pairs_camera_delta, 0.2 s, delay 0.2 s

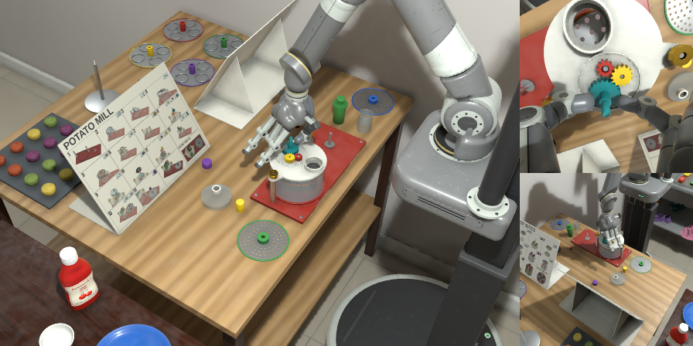R 84 -77 1792, -6 71 70, -85 34 -41, 29, tips 0 -27 158, 30 121 160, 0 25 160, -30 124 158. Camera 1373, 0 -69 -72

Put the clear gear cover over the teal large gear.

position x=+0 y=-27 z=-28 grip=+1 thumb thumb_x=+0 thumb_y=+0 thumb_z=+0 index index_x=+0 index_y=+4 index_z=-4 middle middle_x=+0 middle_y=+1 middle_z=+0 ring ring_x=+0 ring_y=+2 ring_z=-2
